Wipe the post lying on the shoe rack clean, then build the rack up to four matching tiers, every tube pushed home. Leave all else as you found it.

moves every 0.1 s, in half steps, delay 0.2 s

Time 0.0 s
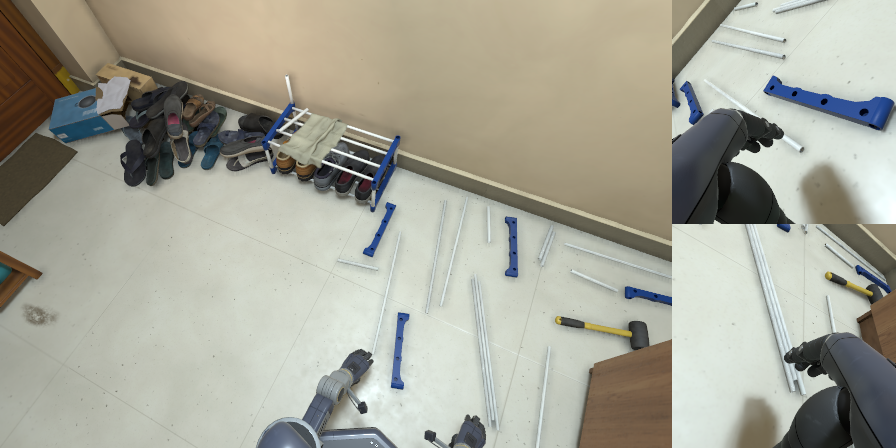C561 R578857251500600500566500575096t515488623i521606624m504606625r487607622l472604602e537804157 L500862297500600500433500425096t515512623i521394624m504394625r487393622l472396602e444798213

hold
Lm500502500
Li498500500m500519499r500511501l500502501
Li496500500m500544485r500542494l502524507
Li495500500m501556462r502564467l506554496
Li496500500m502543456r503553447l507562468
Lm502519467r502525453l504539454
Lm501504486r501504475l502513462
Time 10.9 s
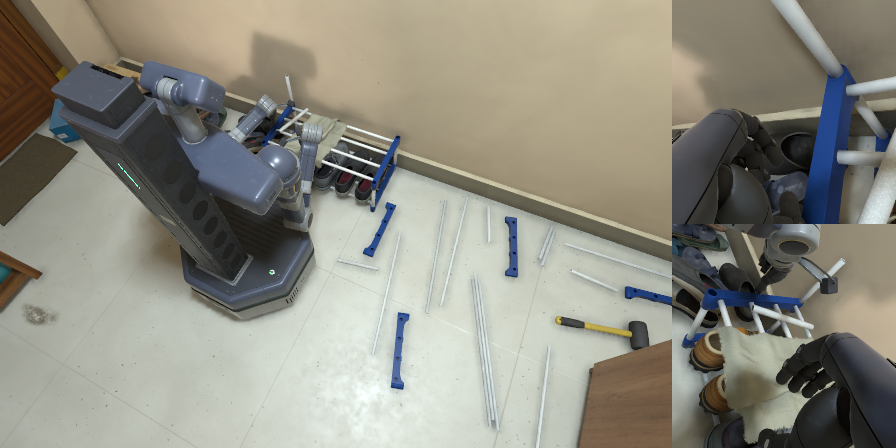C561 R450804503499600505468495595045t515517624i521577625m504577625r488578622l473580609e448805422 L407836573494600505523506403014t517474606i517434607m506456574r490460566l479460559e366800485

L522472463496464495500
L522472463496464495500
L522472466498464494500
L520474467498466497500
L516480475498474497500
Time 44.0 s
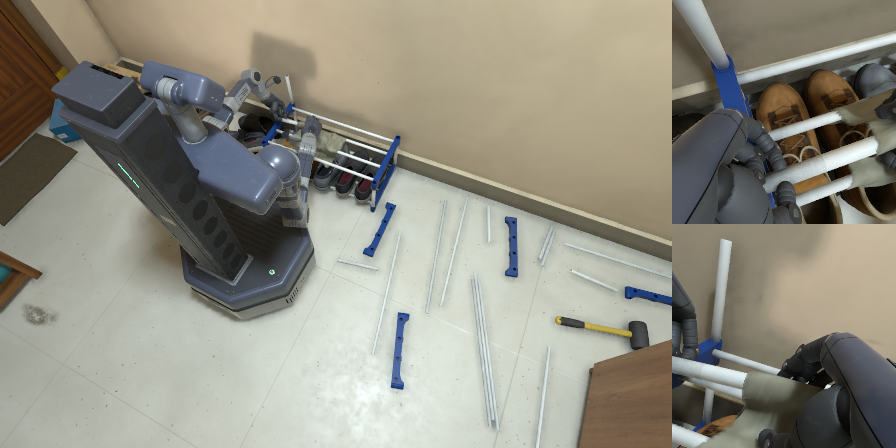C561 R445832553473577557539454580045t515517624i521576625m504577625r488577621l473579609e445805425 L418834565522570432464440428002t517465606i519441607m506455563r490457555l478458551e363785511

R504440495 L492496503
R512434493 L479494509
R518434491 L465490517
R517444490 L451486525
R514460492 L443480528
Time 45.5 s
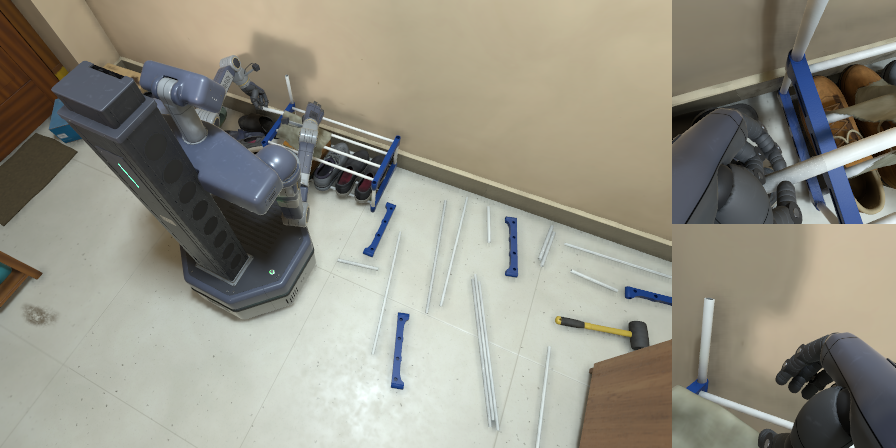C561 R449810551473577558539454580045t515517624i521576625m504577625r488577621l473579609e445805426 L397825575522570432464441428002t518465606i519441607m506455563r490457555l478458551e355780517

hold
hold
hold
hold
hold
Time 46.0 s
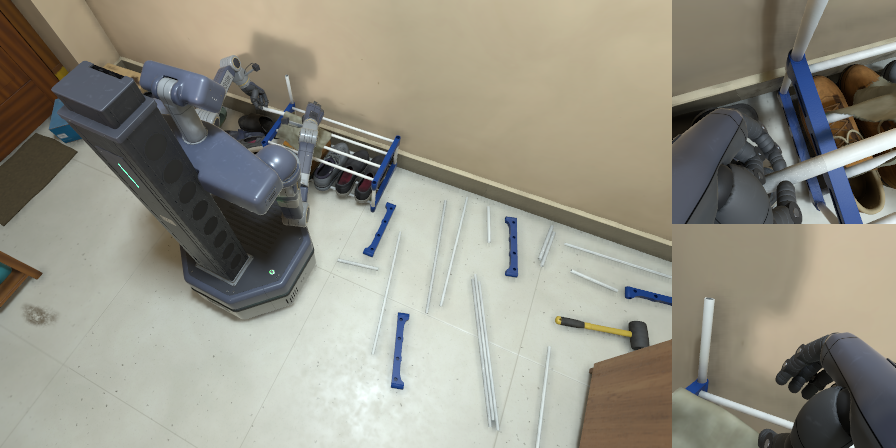C561 R449810551473577558539454580045t515517624i521576625m504577625r488577621l473579609e445805426 L397825575522570432464440428002t518465606i519441607m506455563r490457555l478458551e355780517

hold
hold
hold
hold
hold
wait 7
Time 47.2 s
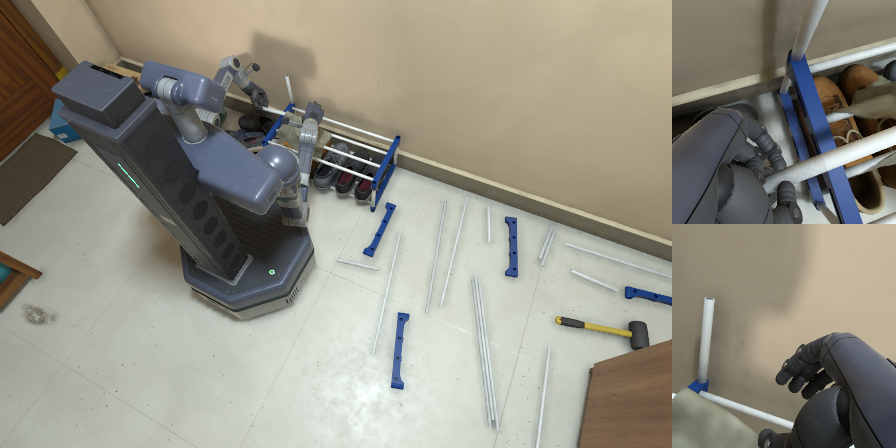C561 R449810551473577558539454580045t515517624i521576625m504577625r488577621l473579609e445805426 L397825575522570432464440428002t518465606i519441607m506455563r490457555l478458551e355780517

L497498500504500505500e493500500
L492496503507500512500
L485494506508500517500
L478490511509500518500
L469486516507500512500
L463482518505500506500
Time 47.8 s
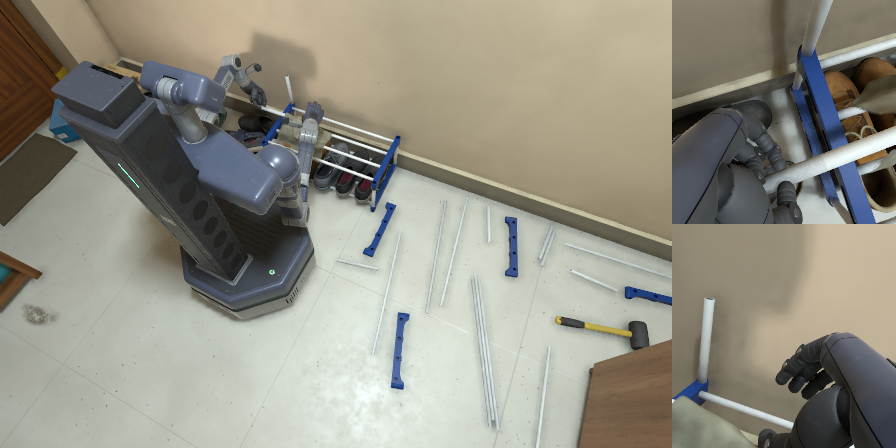C561 R449810551473577558539454580045t515517624i521576625m504577625r488577621l473579609e445805426 L394825576515574435470441425002t518465606i519441607m506455563r490457555l478458551e354780517

L468484514
L479488509
L490494503
hold
hold
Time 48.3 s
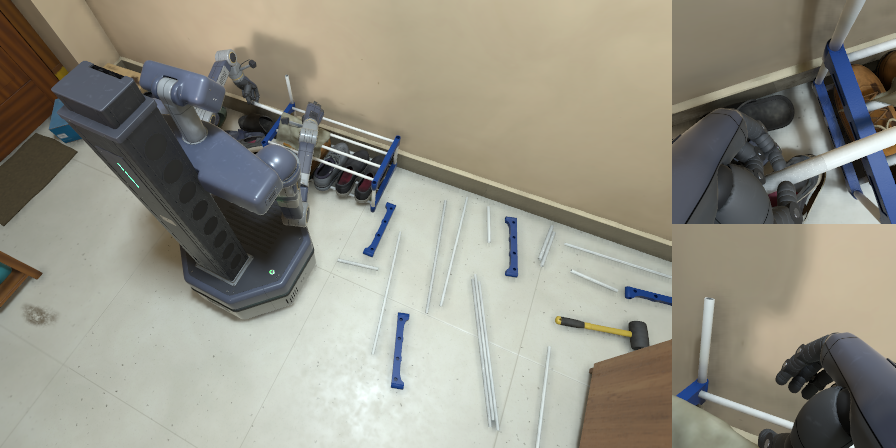C561 R449810551473577558539454580045t515517624i521576625m504577625r488577621l473579609e445805426 L387822580512577437473442423002t518465606i519441607m506455563r490457555l478458551e351778519

hold
hold
hold
hold
hold
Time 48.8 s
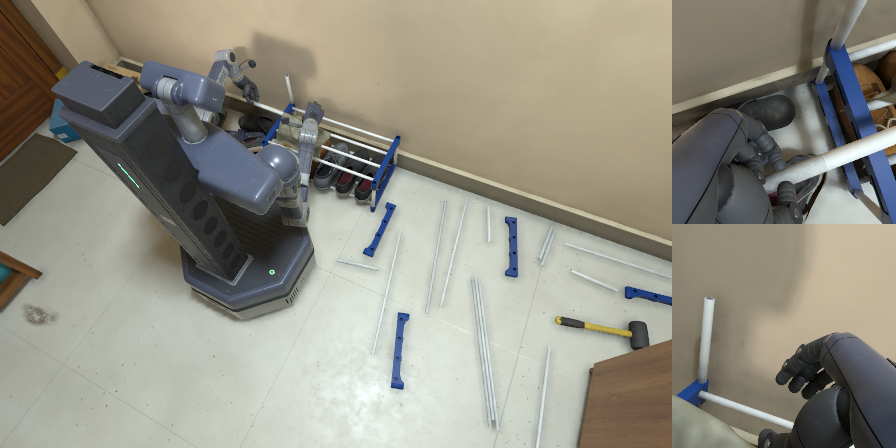C561 R449810551473577558539454580045t515517624i521576625m504577625r488577621l473579609e445805426 L386822580512577437473442423002t518465606i519441607m506455563r490457555l478458551e351778519

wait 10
L506500495
L513502490
L525504483
L534506479
L539506475
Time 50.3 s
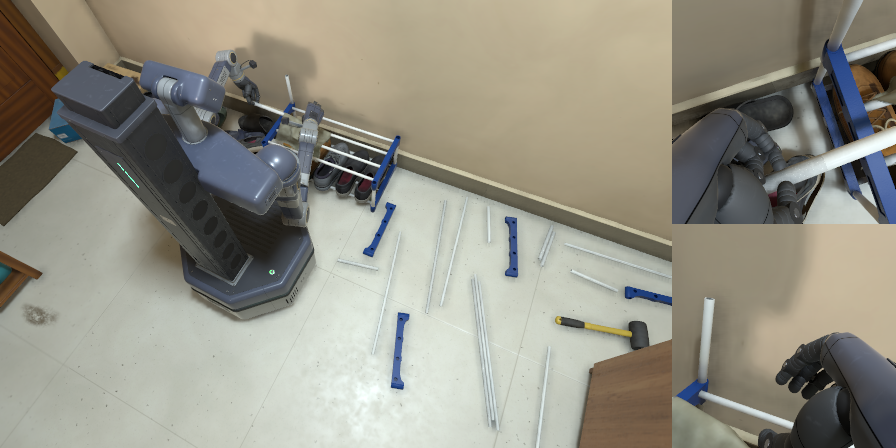C561 R449810551473577558539454580045t515517624i521576625m504577625r488577621l473579609e445805426 L388822579512577437473442423002t518465606i519441607m506455563r490457555l478458551e352779518

L541506474
L541506474
L536506478
L527504482
L519502488
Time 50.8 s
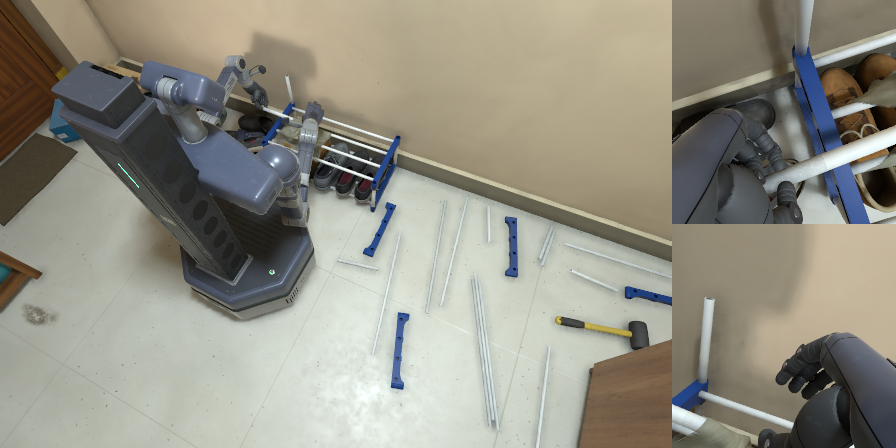C561 R449810551473577558539454580045t515517624i521576625m504577625r488577621l473579609e445805426 L398824573512577437473442423002t518465606i519441607m506455563r490457555l478458551e355783515

hold
hold
hold
hold
hold
hold
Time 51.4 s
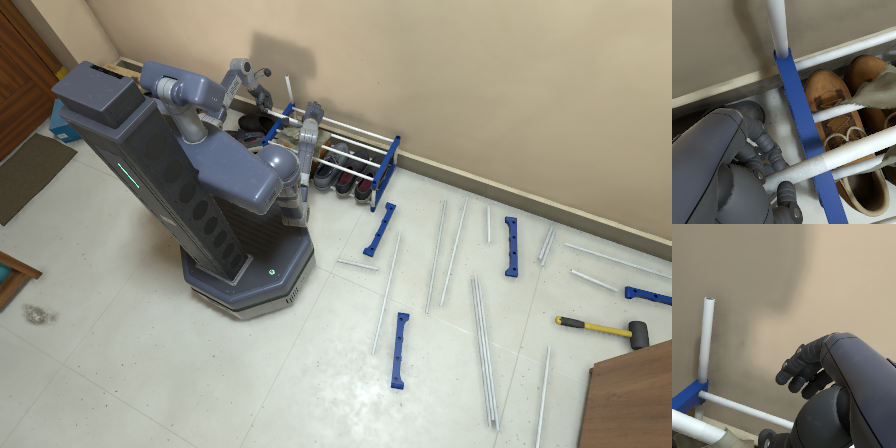C561 R449810551473577558539454580045t515517624i521576625m504577625r488577621l473579609e445805426 L402825570512577437473442423002t518465606i519441607m506455563r490457555l478458551e357784513

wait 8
R498502501494500502500t500495500i500505500m500505500r500505500l500505500
R495506504489500506500t500493500i500507500m500507500r500507500l500507500
R489510506482500509500l500505500
R484514509474500512500l500503500
R482516513471500515500
R482518513469500516500
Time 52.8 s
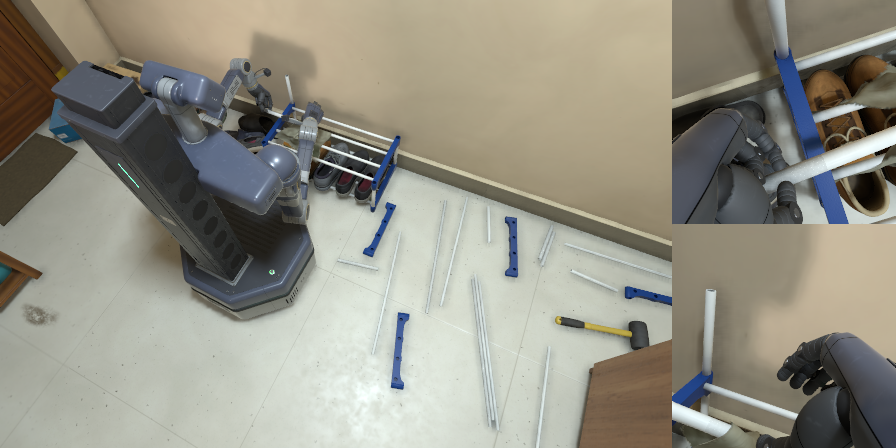C561 R447812552468581549541465584057t515511624i521583625m504583625r488583621l473585609e445803432 L402825570512577437473442423002t518465606i519441607m506455563r490457555l478458551e357784513

R483518510471500515500
R484522509472500513500
R489528506480500510500e493488530
R494534505489500506500
R497540502494500502500
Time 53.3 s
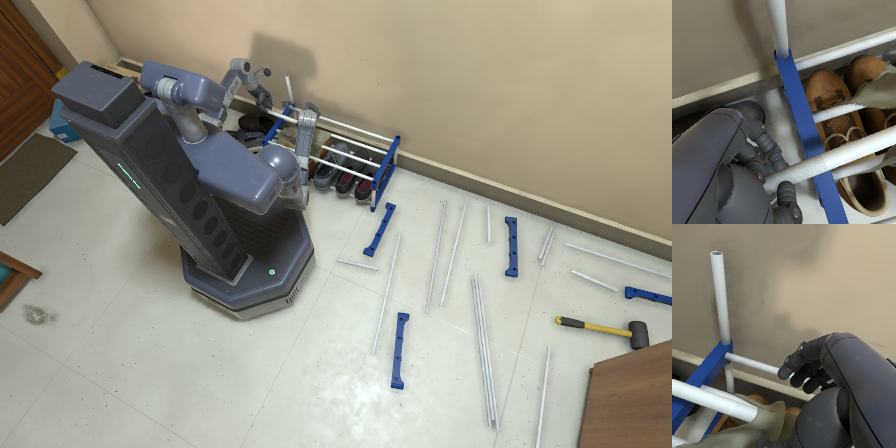C561 R443818554458586527544493590058t515510624i521583625m504584625r488583621l473586610e445800442 L402825571512577437473442423002t518465606i519441607m506455563r490457555l478458551e357784513

R500538500
R502530499
R502520499502500499500
R502508499
hold
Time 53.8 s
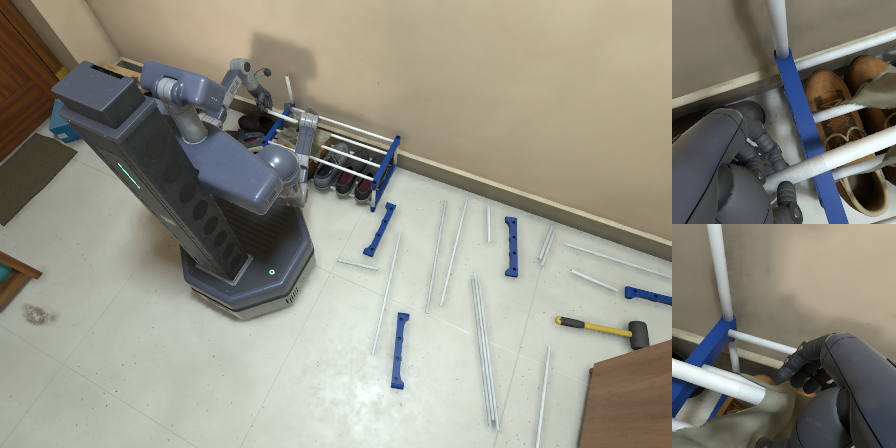C561 R442828555455587522544500590058t515510624i521583625m504584625r488583621l473586610e444799443 L402825571512577437473442423002t518465606i519441607m506455563r490457555l478458551e357784513

hold
Rt500506500i500495500m500495500r500495500l500496500
hold
Ri500495500r500495500
Rt500504500i500495500m500495500r500495500l500497500
Rt500504500i500495500r500495500l500497500
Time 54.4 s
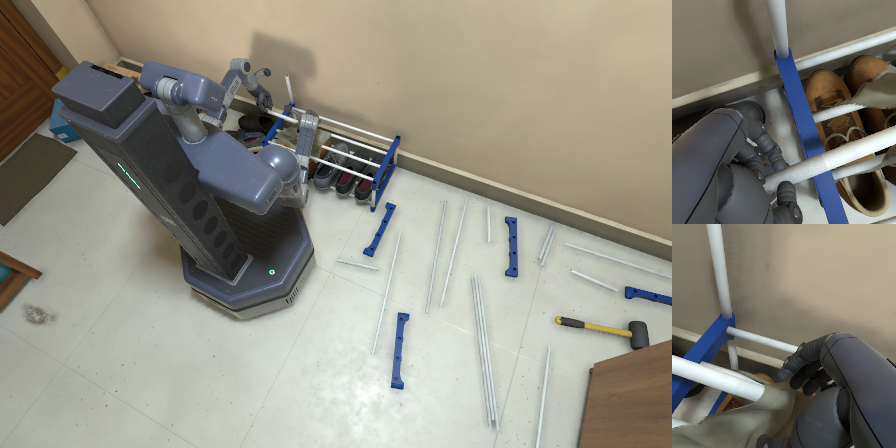C561 R442829555456587522544499590051t515514624i521580626m504580625r488580621l473583610e444800443 L402825571512577437473442423002t518465606i519441607m506455563r490457555l478458551e357784513

Ri500495500m500495500r500495500l500497500
Rt500504500i500495500m500496500r500496500l500497500
Rt500504500i500495500m500496500r500496500l500497500
Rt500504500i500494500m500496500r500496500l500497500
Rt500504500i500494500m500496500r500496500l500497500
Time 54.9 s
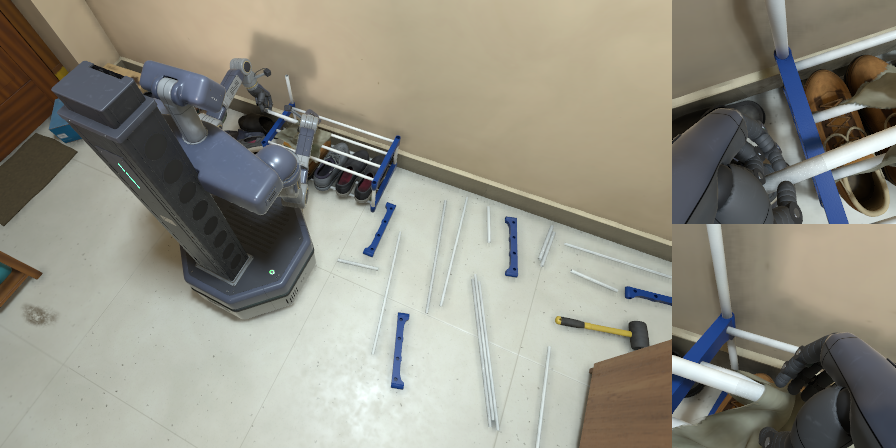C561 R442829555456587522544499590039t515519624i521573626m504574625r488573621l473579610e444800443 L402825571512577437473442423002t518465606i519441607m506455563r490457555l478458551e357784513

Rt500504500i500494500m500496500r500496500l500496500
Rt500504500i500494500m500496500r500496500
Rt500504500i500494500m500496500r500496500l500496500
Rt500504500i500494500m500496500r500496500l500496500
Rt500505500i500494500m500496500r500496500l500496500
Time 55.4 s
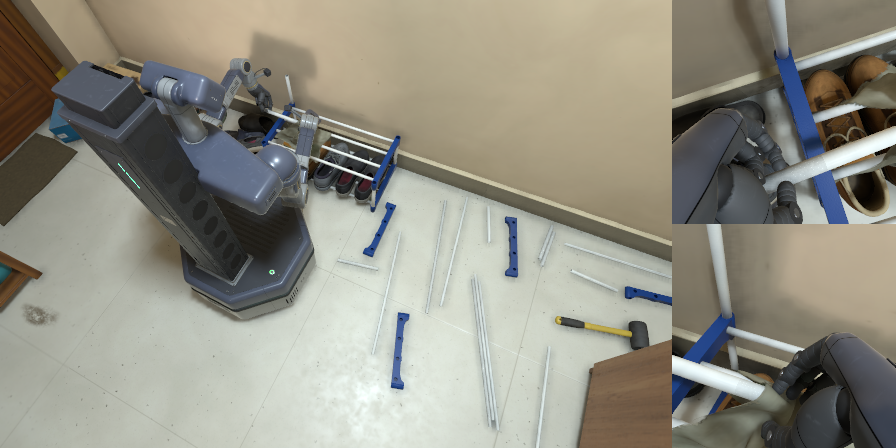C561 R442829555456587522544499590026t515525624i521564626m504568625r488567621l473574610e444800443 L402825571512577437473442423002t518465606i519441607m506455563r490457555l478458551e357784513

Rt500505500i500494500m500496501r500496500l500495500
Rt500505500i500494500m500496501r500496500l500495500
Rt500505500i500493499m500495500r500496500l500495500
Rt500505500i500493499m500494499r500496500l500494500
Rt500505500i500494499m500494500r500496500l500494500
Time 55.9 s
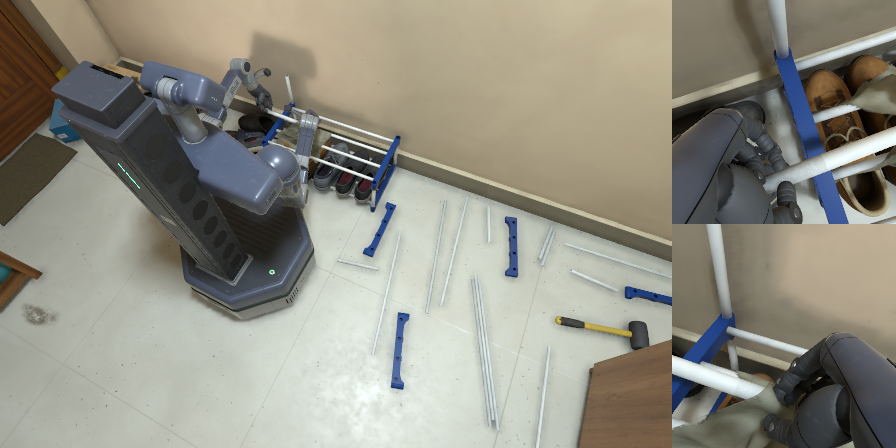C561 R442829555456587522544499590012t515532625i521555626m504562626r488561621l473567610e444800443 L402825570512577437473442423002t518465606i519441607m506455563r490457555l478458551e357784513

Rt500505500i500495499m500495500r500496500l500494500
Rt500505500m500495500r500496500l500494500
Rt500507500m500494500r500496500l500494500
Rt500503499i500498499m500494499r500495500l500494500
Rm500494500r500495500l500494500
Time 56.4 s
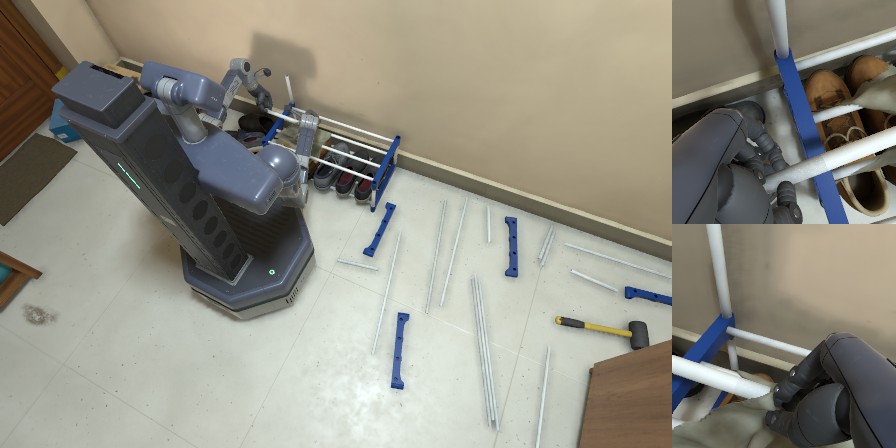C561 R442829555456587522544499590001t515536625i521550625m504554626r488555621l473559610e444800443 L402825571512577437473442423002t518465606i519441607m506455563r490457555l478458551e357784513

Rt501510497i499495498m501499499r500495500l500494499
Rt502517495i499493497m501499498r500496500
Rt502521494i499492497m501499498
hold
hold
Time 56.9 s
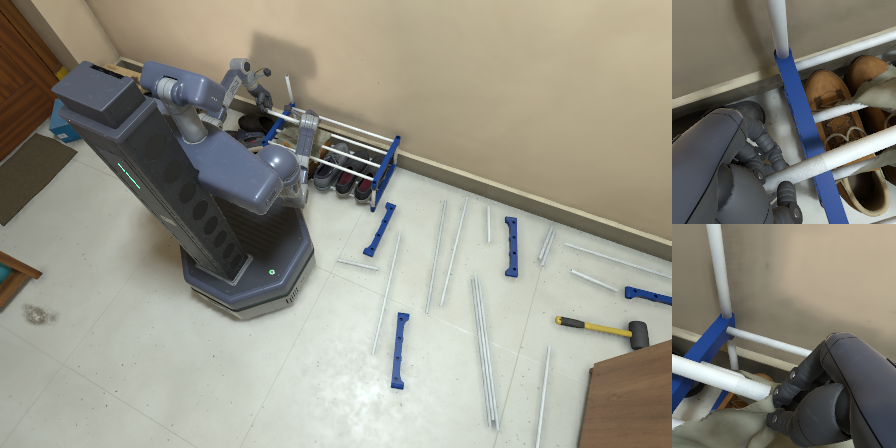C561 R442829555456587522544499590000t514536625i521548625m504550625r488548622l473550609e444800443 L402825571512577437473442423002t518465606i519441607m506455563r490457555l478458551e357784513

hold
hold
hold
R499498498
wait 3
Rt502514496i498493497m500497499
Rt502511497i498494498m500498499
Rt502510497
R500498500t502511497
hold
hold
Rt502511497
